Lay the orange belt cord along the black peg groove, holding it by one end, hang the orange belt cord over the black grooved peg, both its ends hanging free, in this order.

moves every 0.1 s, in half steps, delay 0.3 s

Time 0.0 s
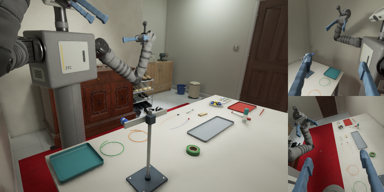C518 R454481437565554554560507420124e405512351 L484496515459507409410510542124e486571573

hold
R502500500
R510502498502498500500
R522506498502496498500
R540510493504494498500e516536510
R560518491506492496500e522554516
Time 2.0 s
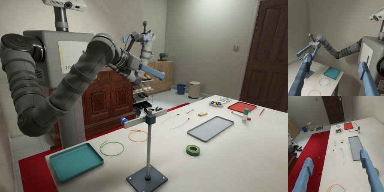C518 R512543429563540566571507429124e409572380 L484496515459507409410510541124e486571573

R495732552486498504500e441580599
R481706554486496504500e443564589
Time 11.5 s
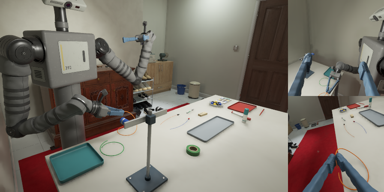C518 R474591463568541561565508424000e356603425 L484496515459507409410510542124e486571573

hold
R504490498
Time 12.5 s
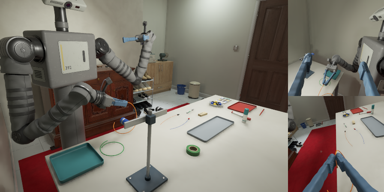C518 R478580459564541565568508427000e367602416 L484496515459507409410510542124e486571573

hold
R500498500
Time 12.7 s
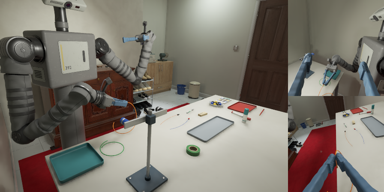C518 R478580459564541565568508427000e367602416 L484496515459507409410510542124e486571573

R504496498500498500500
R508492498498496500500e518492468
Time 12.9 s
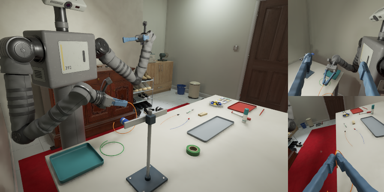C518 R478580459564541565568508427000e367602416 L484496515459507409410510542124e486571573

R512490494498492502500e527486444
R516486492496490502500e537476421
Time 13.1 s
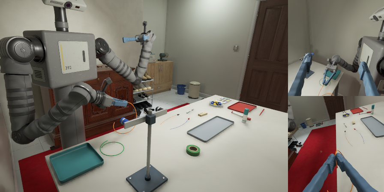C518 R478580459564541565569508428000e368602416 L484496515459507409410510542124e486571573

R522482486496488502500e545466405
R526478478494488502500e548454389
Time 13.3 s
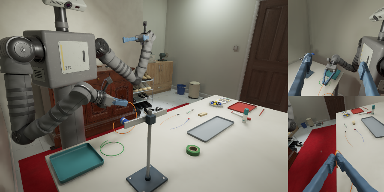C518 R479579459563541566570507429000e370601412 L484496515459507409410510542124e486571573

R529476464492490502500e550438375
R533474448492492504500e548420363
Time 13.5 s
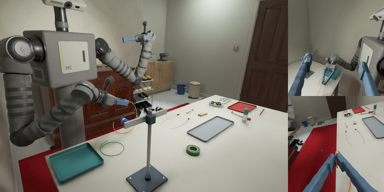C518 R480578458561543567572507431000e373599405 L484496515459507409410510542124e486571573

R537470429490494504500e542402355
R541464409490500504500e532386354
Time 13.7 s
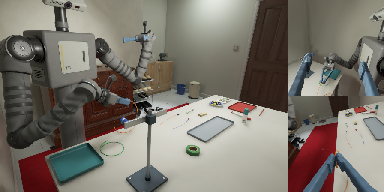C518 R482576456558544568574506433000e377595396 L484496515459507409410510542124e486571573

R542456391490506504500e520372358
R542446375490512504500e506362368
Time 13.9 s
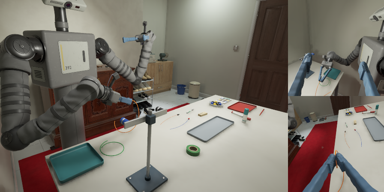C518 R485574451556547568575505434000e381588384 L484496515459507409410510542124e486571573

R540438367490518504500e494358382
R498500502502500500500
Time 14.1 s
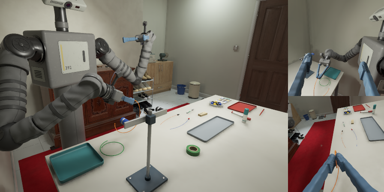C518 R489571443556550566575504434000e383578372 L484496515459507409410510542124e486571573

hold
hold
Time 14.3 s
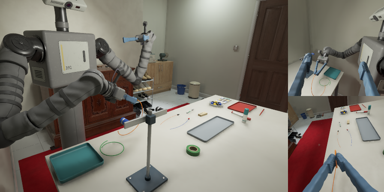C518 R490570441556550566574504433000e384575369 L484496516459507409410510541124e486571573

R500500500
hold
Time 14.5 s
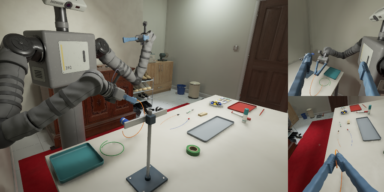C518 R490569441557550566574504433000e384575369 L484496515459507409410510542124e486571573

hold
hold
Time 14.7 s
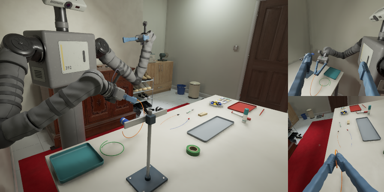C518 R490569440557550566574504433000e384575370 L484496515459507409410510542124e486571573

hold
Re504522524
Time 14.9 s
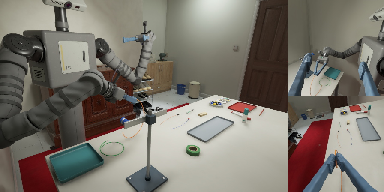C518 R490569440557550566574504433000e384575370 L484496515459507409410510542124e486571573

Re509546552
Re515564580
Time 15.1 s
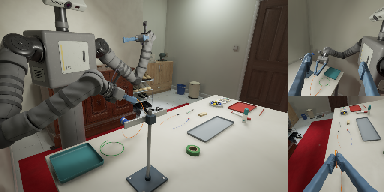C518 R490569440557550566574504433000e384575370 L484496515459507409410510542124e486571573

Re519568594
Re524566602
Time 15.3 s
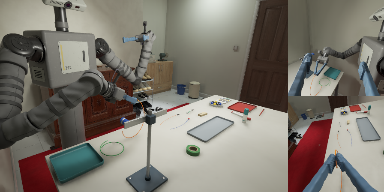C518 R490569440557550566574504433000e384577372 L484496515459507409410510542124e486571573

Re526558604
Re530550606
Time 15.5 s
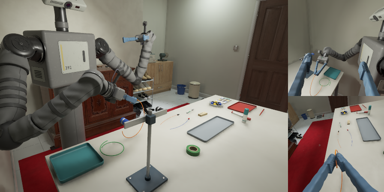C518 R490569441557550566574504433000e386583379 L484496515459507409410510541124e486571573

Re527540594
hold
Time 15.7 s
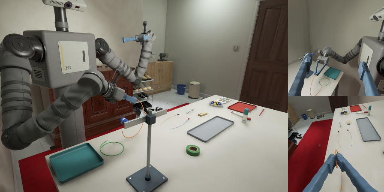C518 R490569441557549566574504433000e388588388 L484496515459507409410510541124e486571573

hold
hold
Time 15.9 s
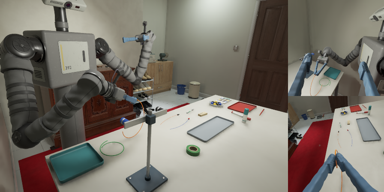C518 R490569441557549566574504433000e390592396 L484496515459507409410510541124e486571573

hold
hold
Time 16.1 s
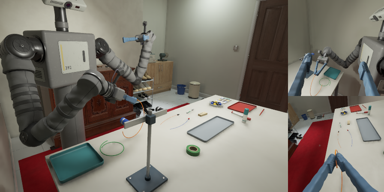C518 R490569441557549566574504433000e391593399 L484496515459507409410510541124e486571573

hold
R508482480496508502500e510482470
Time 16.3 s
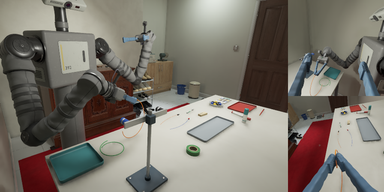C518 R490569441557550566574504433000e391593400 L484496515459507409410510542124e486571573

R515462458492516504500e517462432
R523440428488524506500e522432392
R527426406486530508500e526416382
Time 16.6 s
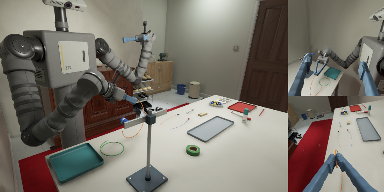C518 R490569440557550565574504432000e391593399 L484496515459507409410510542124e486571573

R526422388488532508500e518408382
R524424378490530504500e508412396
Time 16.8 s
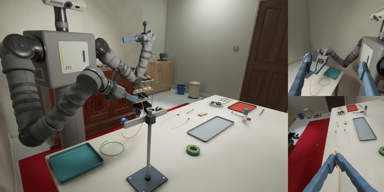C518 R492565435560553560570503428000e393588391 L484496515459507409410510542124e486571573

R520434372494526502500
R516444372498524498500
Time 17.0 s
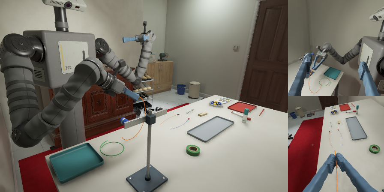C518 R494559427564557552563501422000e395581381 L484496515459507409410510542124e486571573

R510456388500518496500
R507470412502514496500
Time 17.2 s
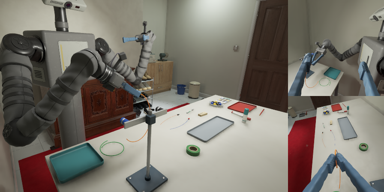C518 R496553417567559546557500418000e395574374 L484496515459507409410510541124e486571573

R503482446
hold
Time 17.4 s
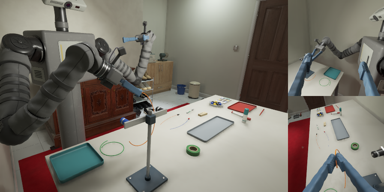C518 R497549407570558542552500414000e394571370 L484496515459507409410510541124e486571573

hold
hold
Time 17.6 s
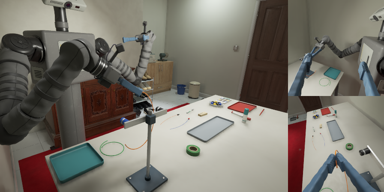C518 R497547401571557540549500413000e393570368 L484496515459507409410510541124e486571573

hold
hold
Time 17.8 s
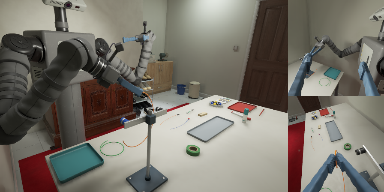C518 R498547400572557540549500413000e393569368 L484496515459507409410510541124e486571573

hold
hold
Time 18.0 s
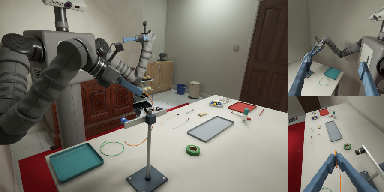C518 R498547400572557540549500413000e393569368 L484496515459507409410510542124e486571573

hold
hold
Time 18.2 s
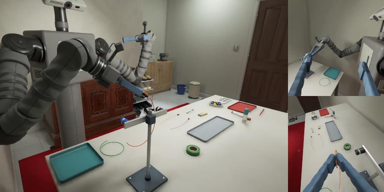C518 R498547400572557540549500413000e393569368 L484496515459507409410510542124e486571573

hold
hold
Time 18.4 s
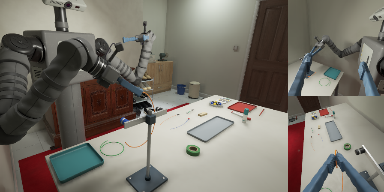C518 R498547400572557540549500413000e393569368 L484496515459507409410510542124e486571573

hold
hold
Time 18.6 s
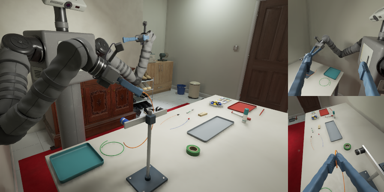C518 R498547400572557540549500413000e393569368 L484496515459507409410510542124e486571573

hold
hold
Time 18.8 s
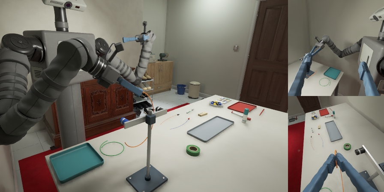C518 R498547400572557540549500413000e393569368 L484496515459507409410510542124e486571573

hold
hold
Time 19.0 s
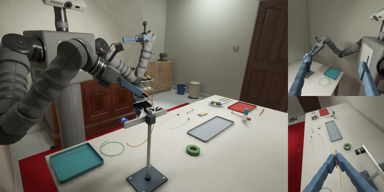C518 R498547400572557540549500413000e393569368 L484496515459507409410510542124e486571573

hold
hold
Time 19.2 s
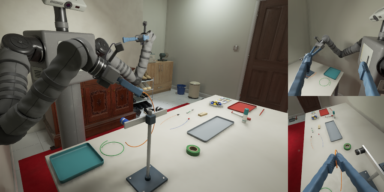C518 R498547400572557540549500413000e393569368 L484496515459507409410510542124e486571573

hold
hold
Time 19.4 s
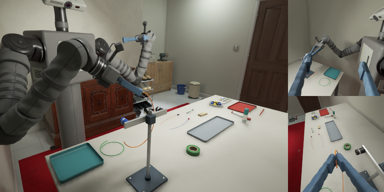C518 R498547400572557540549500413000e393569368 L484496515459507409410510542124e486571573

hold
hold
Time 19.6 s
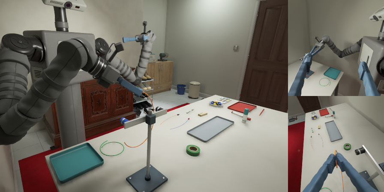C518 R498547400572557540549500413000e393569368 L484496515459507409410510542124e486571573

hold
hold
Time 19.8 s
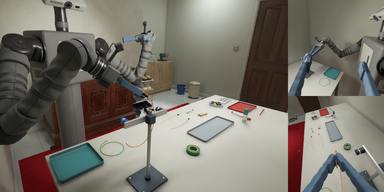C518 R498547400572557540549500413000e393569368 L484496515459507409410510542124e486571573

hold
hold
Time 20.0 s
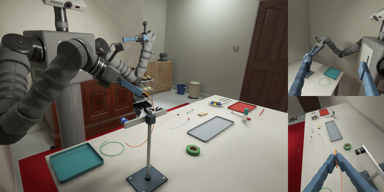C518 R498547400572557540549500413000e393569368 L484496515459507409410510542124e486571573

hold
hold
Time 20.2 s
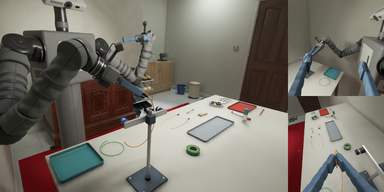C518 R498547400572557540549500413000e393569368 L484496515459507409410510542124e486571573

hold
hold
